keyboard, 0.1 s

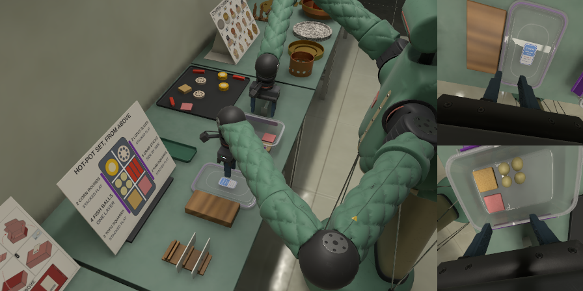R 174 918 1228, 0 100 0, -93 0 38, 71. L 35 901 883, 0 100 1, 39 -1 92, 31. Base. Camera 1863, 0 67 74, 100 0 0

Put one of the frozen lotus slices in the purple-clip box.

R> a16 f3 w17 z6
